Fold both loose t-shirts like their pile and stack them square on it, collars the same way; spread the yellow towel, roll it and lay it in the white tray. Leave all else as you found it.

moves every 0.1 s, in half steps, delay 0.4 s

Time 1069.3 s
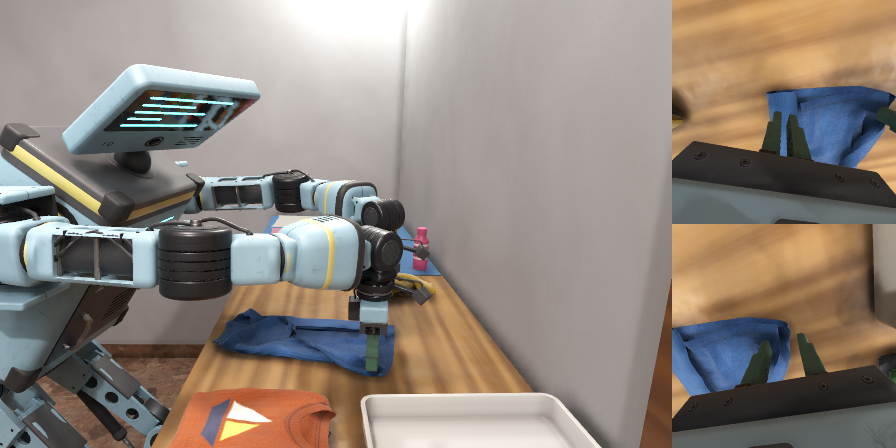C513 R520614440500600500492500400037e455550399 L528606481503600495454497411009e475547540

R500500500500500500493 L499492506496530497505
L499492506496528497500
R502500502500500500494 L501494506496528497500
L501494506496530497500
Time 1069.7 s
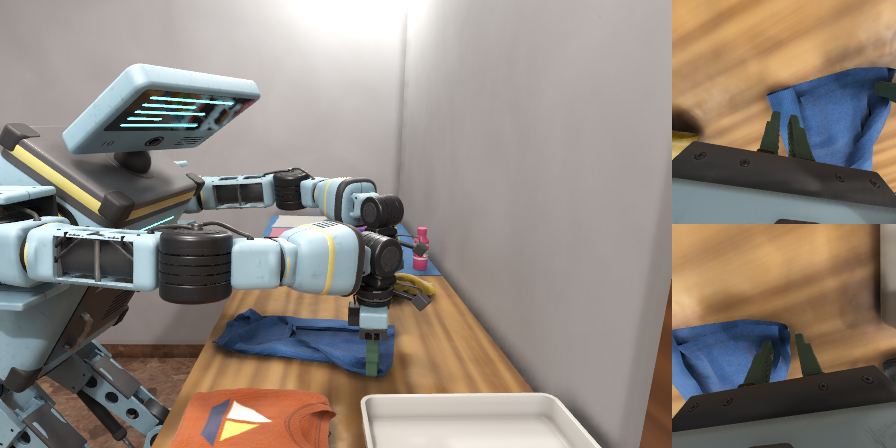C513 R520616440500600500492500400032e455552399 L529604482503600493435496424012e475547544

R500500502500500500494 L499494508496530497505
L499496508496530497500
R500500500500500500495 L501496508496528497500
R500500500 L501496508498528498500
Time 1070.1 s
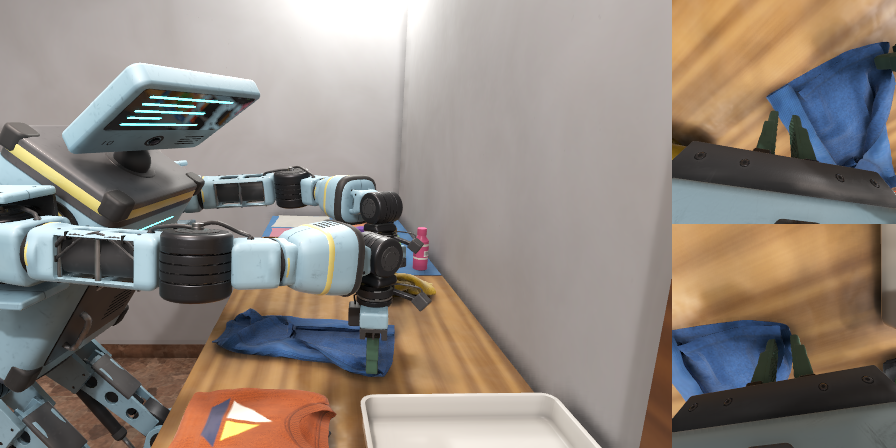C513 R520616440500600500492500400019e455552399 L529602484503599489420496440017e475546547

R500500502500500500495 L500496510498530500504
L498498510496530499500
L498498510496528497503
L501496508496528497500e498498512
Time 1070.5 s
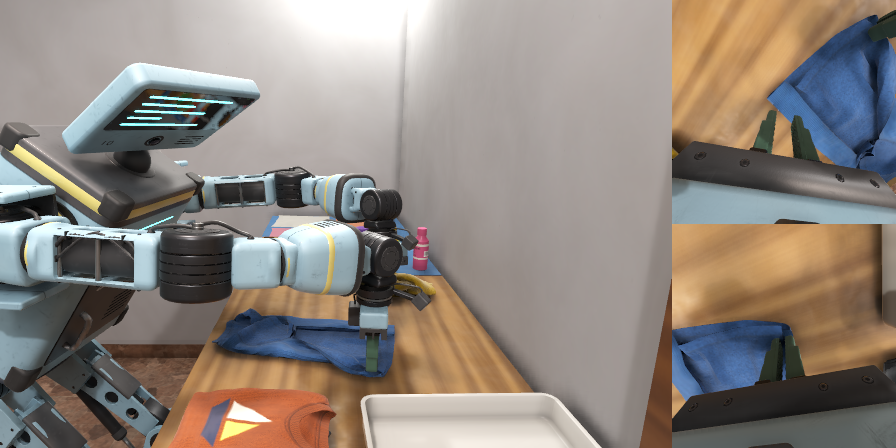C513 R520616440500600500492500400006e455552399 L529601485503599486409497459022e475547550

L500496510496530497500e498494512
L500498510496530497500
L500500510496528497505
L500502512496528497500
